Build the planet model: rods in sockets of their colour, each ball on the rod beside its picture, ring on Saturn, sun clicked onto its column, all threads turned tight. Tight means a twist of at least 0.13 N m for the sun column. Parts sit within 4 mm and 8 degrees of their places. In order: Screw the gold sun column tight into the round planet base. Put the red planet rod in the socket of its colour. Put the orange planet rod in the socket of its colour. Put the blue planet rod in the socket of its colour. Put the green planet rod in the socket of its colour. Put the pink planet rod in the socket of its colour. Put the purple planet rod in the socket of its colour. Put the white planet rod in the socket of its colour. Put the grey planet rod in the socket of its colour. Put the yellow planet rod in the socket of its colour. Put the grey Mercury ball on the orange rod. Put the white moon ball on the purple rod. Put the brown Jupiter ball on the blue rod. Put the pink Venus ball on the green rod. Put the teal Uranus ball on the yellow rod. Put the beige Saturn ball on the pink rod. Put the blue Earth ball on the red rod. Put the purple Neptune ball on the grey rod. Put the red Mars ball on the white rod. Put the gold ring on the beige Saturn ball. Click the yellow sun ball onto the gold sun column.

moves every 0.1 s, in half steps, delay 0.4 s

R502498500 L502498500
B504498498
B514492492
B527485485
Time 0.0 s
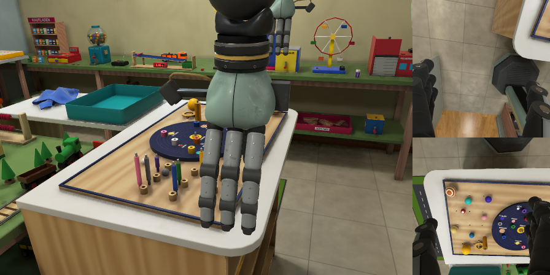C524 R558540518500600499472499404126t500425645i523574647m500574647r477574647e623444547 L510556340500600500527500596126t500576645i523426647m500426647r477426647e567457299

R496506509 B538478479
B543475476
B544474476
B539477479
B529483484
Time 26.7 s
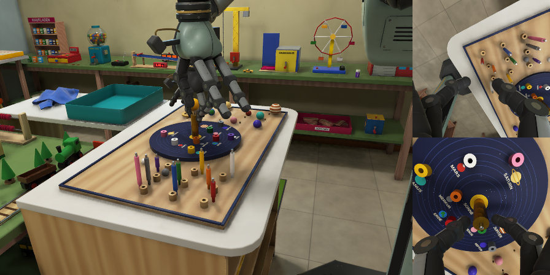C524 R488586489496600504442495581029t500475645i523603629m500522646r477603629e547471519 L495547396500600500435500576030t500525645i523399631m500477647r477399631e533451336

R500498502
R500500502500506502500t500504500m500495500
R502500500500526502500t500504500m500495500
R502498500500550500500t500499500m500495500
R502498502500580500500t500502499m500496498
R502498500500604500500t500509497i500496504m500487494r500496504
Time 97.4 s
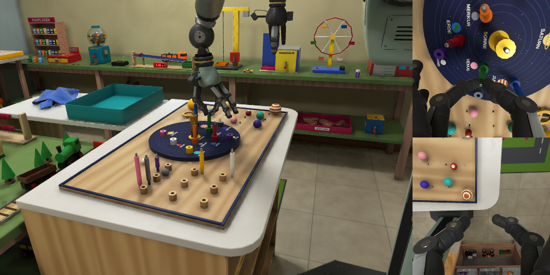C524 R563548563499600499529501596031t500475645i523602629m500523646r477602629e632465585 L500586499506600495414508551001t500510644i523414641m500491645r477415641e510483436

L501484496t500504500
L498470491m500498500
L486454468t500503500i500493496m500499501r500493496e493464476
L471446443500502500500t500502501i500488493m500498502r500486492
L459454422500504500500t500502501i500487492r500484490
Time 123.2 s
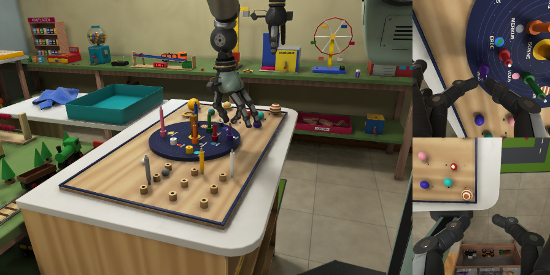C524 R563548564499600499529501596031t500475645i523602629m500523646r477602629e632465585 L516585482507600495422509562008t500514644i523418643m500488645r477419643e503483420

L500488402i500495496r500493494
L500490404i500497497e504488413
L498494403i500499499e509486410
L497498407r500496497e512500415
L499504418r500496496e513506427
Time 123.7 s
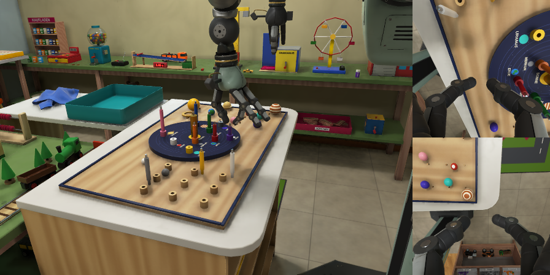C524 R563548563499600499529501596031t500475645i523602629m500523646r477602629e632465585 L515578457506600495422508562014t500517645i523400631m500485646r477400632e499477397

L499514438i500496497
L500518461r500499499
L502512482i500498498
hold
hold
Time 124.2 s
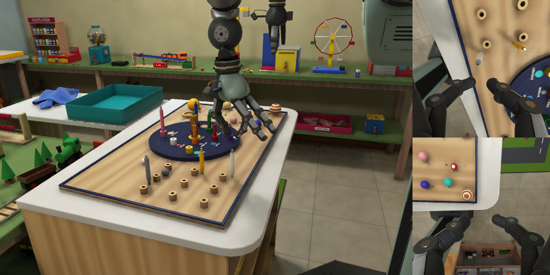C524 R563548563499600499529501596031t500475645i523602629m500523646r477602629e632465585 L514578436506600495422508562015t500517645i523400632m500485646r477399630e502476373

hold
L500508498
L500518498
L500526498
L500526498500498500500
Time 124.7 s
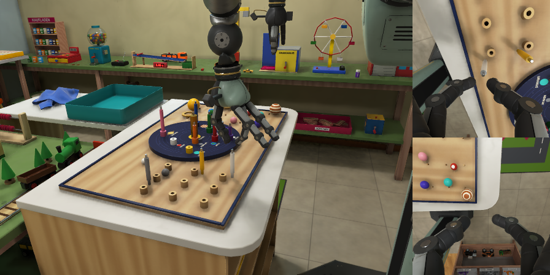C524 R563548563499600499529501596031t500475645i523602629m500523646r477602629e632465585 L514580431507600495422508562015t500517645i523397629m500485647r477398629e502478369

L500518498
L502510498
hold
hold
hold
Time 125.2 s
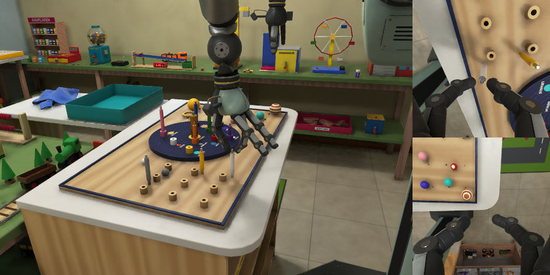C524 R562548563499600499529501596031t500475645i523602629m500523646r477602629e632465585 L514586431507600494422509561015t500517645i523397629m500485647r477398629e502481370

Lt500497500m500503500
Lt500495500m500505500
hold
Lt500495500m500505500
Lt500495500m500505500
Lt500495500m500505500
Lt500499499m500502499
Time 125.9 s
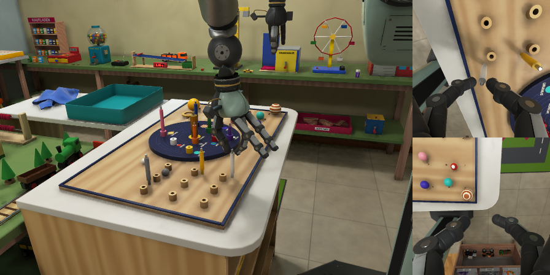C524 R563548563499600499529501596031t500475645i523602629m500523646r477602629e632465585 L514587431507600495422509562011t500515645i523397629m500486647r477398629e501482370

Lt500497498i500502502m500507497r500502502
Lt500495497i500506505m500511495r500506505
Lm500510495
L498488502t500494498i500506505m500509496r500506505
L492464509i500506505r500506505
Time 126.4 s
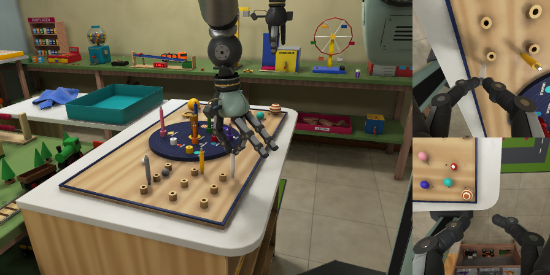C524 R563548563499600499529501596031t500475645i523602629m500523646r477602629e632465585 L514587431507600495422509562003t500511645i523397629m500490647r477398629e501482370

L475452530i500506505r500506505
L452454553i500507505r500507505
L436462570e491472570
L430470577
L430474579i500503502r500502501
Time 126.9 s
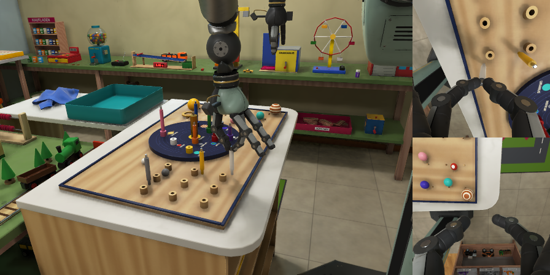C524 R562548563499600499529501596031t500475645i523602629m500523646r477602629e632465585 L513583432507600495422508562001t500511645i523404635m500492646r477404635e502480370

L430476577i500503502r500503501
L430478577e506474595
L431480575r500504502e511476601
L431482575t500493497r500506503e514492599
L436490570e515510595
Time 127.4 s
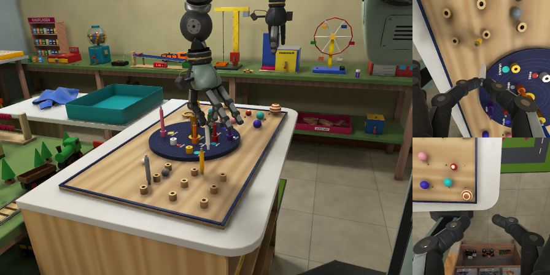C524 R562548564499600499529501596031t500475645i523602629m500523646r477602629e632465585 L498574448507600494422509561001t500511645i523411640m500492646r477411640e500474387

L447500556
L463510537r500504502
L480514518
L493512505
L498508498
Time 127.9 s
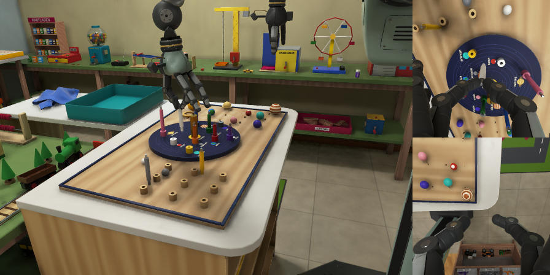C524 R563548564499600499529501596031t500475645i523602629m500523646r477602629e632465585 L478569471508600494422510561001t500511645i523414642m500492646r477418643e503471413

L501504496
hold
L502500498
hold
hold
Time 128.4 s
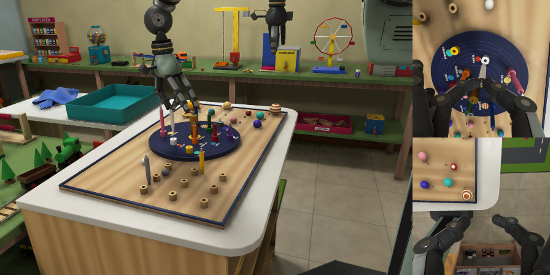C524 R563548563499600499529501596031t500475645i523602629m500523646r477602629e632465585 L472572477507600495422509561001t500510645i523414642m500492646r477422645e504475421

hold
hold
hold
L503498495
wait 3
L502514498500502502500
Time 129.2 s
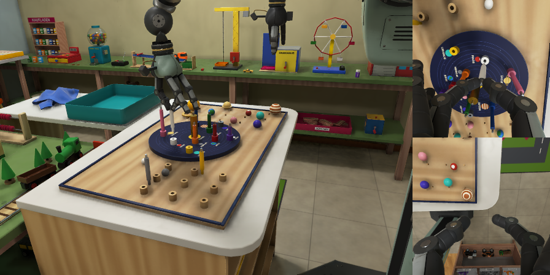C524 R563548563499600499529501596031t500475645i523602629m500523646r477602629e632465585 L472573477507600495421509561001t500510645i523414642m500492646r477422645e504475421

L502526498499502504500
L500526498
L500516498
L503510497
L503508497
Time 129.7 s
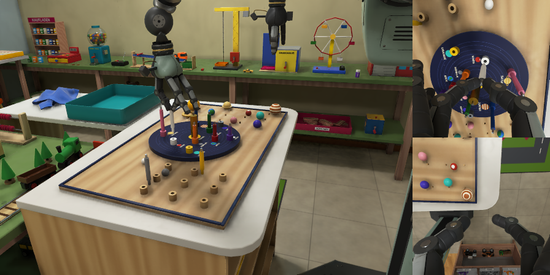C524 R563548563499600499529501596031t500475645i523602629m500523646r477602629e632465585 L472573477507600495422509561001t500510645i523414642m500492646r477422645e504475421

L501508496
L500510498
hold
hold
hold
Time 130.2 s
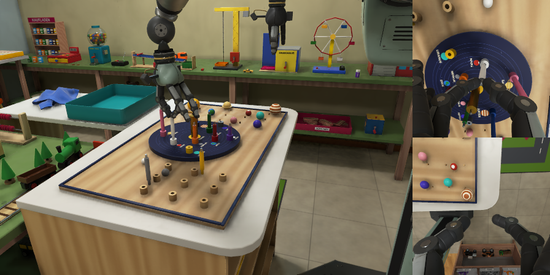C524 R563548563499600499529501596031t500475645i523602629m500523646r477602629e632465585 L472579477506600494422508562001t500510645i523414642m500492646r477422645e504478422

L501506494t500492497i500499499m500511496
L501510494m500512495
L503514497i500500499
L503514497i500502501
L503514497i500504502
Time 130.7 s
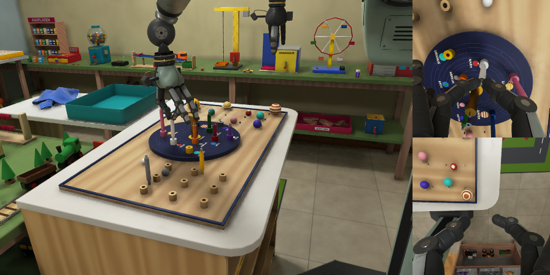C524 R563548564499600499529501596031t500475645i523602629m500523646r477602629e632465585 L472580478505600494422508562001t500510645i523414642m500492646r477422645e504479422

L503514497i500506503
L503520497
L503524497
L503524495t500494498i500503501m500511496
Lt500496499i500499499m500508498r500497498
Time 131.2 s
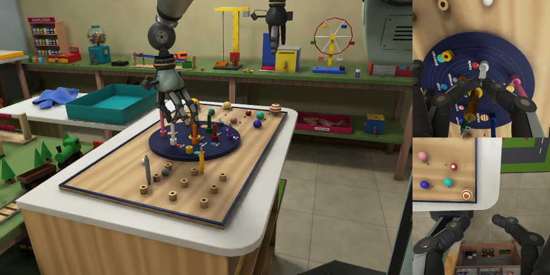C524 R563548563499600499529501596031t500475645i523602629m500523646r477602629e632465585 L472583477505600494422508562000t500510644i523416642m500492646r477422645e504481422

Li500495498r500494497
Li500493496r500492496
L503520495t500497499i500496498m500506499r500495498
L503510495t500499500i500502501m500502500r500502501
L501500496t500501500i500505502m500500501r500506503
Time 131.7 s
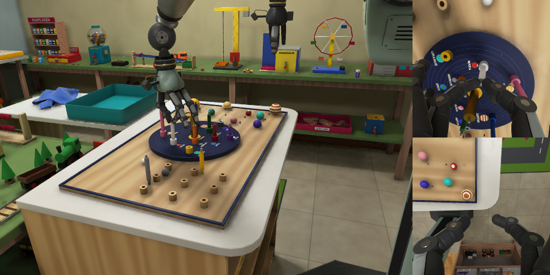C524 R563548563499600499529501596031t500475645i523602629m500523646r477602629e632465585 L472583477505600495422507562000t500510644i523421645m500492645r477422645e504481423

L501498496m500499500
Lt500501500
Lt500502500m500499499
L505494497t500504500m500497499
L503484497t500505500m500496499
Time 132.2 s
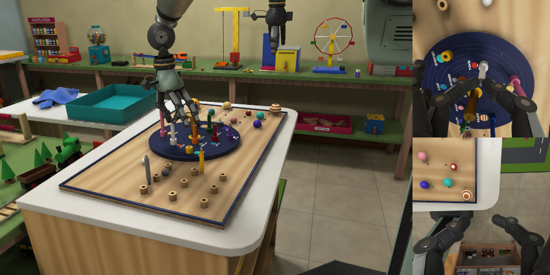C524 R563548564499600499529501596031t500475645i523602629m500523646r477602629e632465585 L472583477505600494422508562002t500510644i523417643m500491646r477418643e504481423

L500472492m500497500
L494464462t500503500i500489495m500498501r500490494
L489464428i500485491m500499501r500486492
L485474407t500502501m500499501r500483489
L482486400500500498500i500487491m500499501r500487491
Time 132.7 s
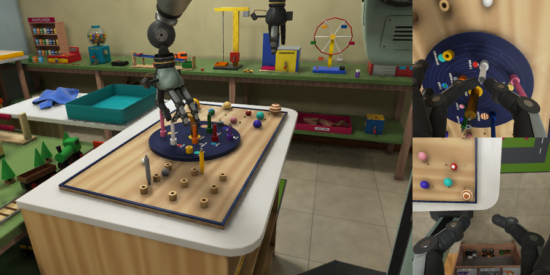C524 R563548564499600499529501596031t500475645i523602629m500523646r477602629e632465585 L472581477505600494422508562009t500514644i523421644m500487645r477421645e504480422

L482494400i500490493r500490492
L482496400i500493494r500493494e497488430
L483500398i500497497e500488431
L484502403
L485508407i500496496
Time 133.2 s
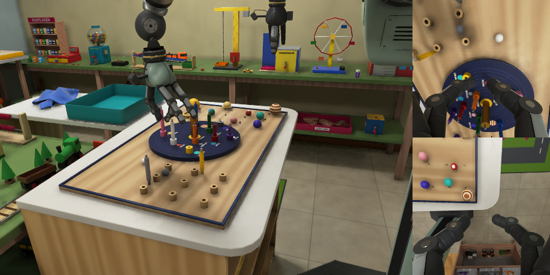C524 R563548563499600499529501596031t500475645i523602629m500523646r477602629e632465585 L468574457506600495422508562014t500517645i523403633m500485646r477404634e501473404

L487514416500500498500i500496496r500499500
L490518441
L493520464e498526479
L497512483e496526491
L501504494
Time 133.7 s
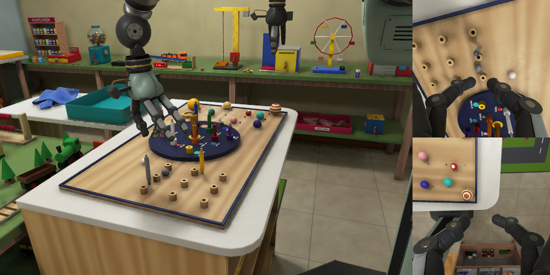C524 R563548563499600499529501596031t500475645i523602629m500523646r477602629e632465585 L464575433506600494422508562015t500517645i523401632m500485647r477398629e501471384

hold
hold
hold
hold
hold
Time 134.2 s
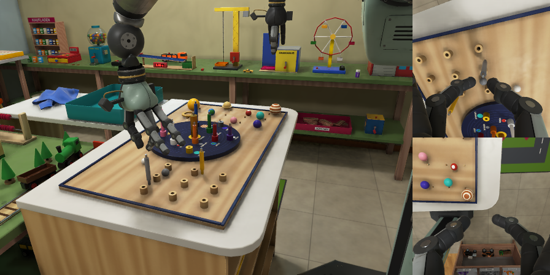C524 R562548563499600499529501596031t500475645i523602629m500523646r477602629e632465585 L462579424507600495422509562015t500517645i523401633m500485647r477397629e501475377

L502500500
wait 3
L502508498
L502518498
L502524498
L502524498
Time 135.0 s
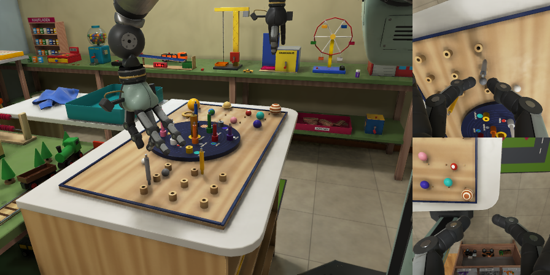C524 R563548563499600499529501596031t500475645i523602629m500523646r477602629e632465585 L462579424507600495422509562015t500517645i523401633m500485647r477397629e501475377

L502518498
L502510498i500496496
hold
L500500498
hold
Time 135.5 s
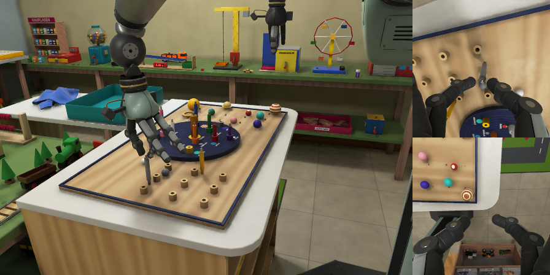C524 R562548563499600499529501596031t500475645i523602629m500523646r477602629e632465585 L462584424507600495422509562015t500517645i523401633m500485647r477397629e500478378

Li500496496
Lt500498500m500502500
Lt500495500m500505500
Lt500495500m500505500
Lt500495500m500505500
Lt500495500m500505500
Lt500495500m500505500
Lt500499500m500501500
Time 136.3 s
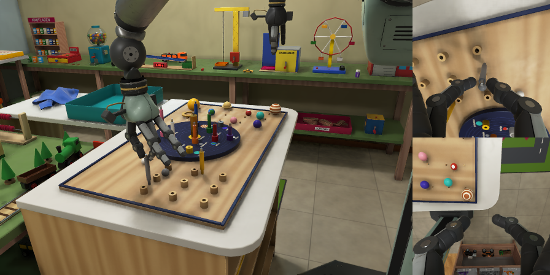C524 R563548563499600499529501596031t500475645i523602629m500523646r477602629e632465585 L462586424507600495422509562012t500516645i523402633m500486647r477397629e500479378

Lt500497498i500496497m500506497r500501501
Lt500494496i500500499m500511494r500504504
Li500504503m500511495r500507506
L502494498t500493497i500506505r500507506
L504470501i500506505r500507505
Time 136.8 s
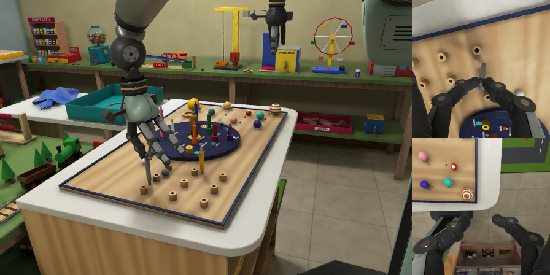C524 R563548563499600499529501596031t500475645i523602629m500523646r477602629e632465585 L462585424507600495422509562003t500511646i523402633m500490648r477397629e500479378

L507444508i500507505r500507505
L517426526i500506504r500506504
L530420549i500505503r500507504
L540430570i500506503r500507504
L546446581i500506503r500506504
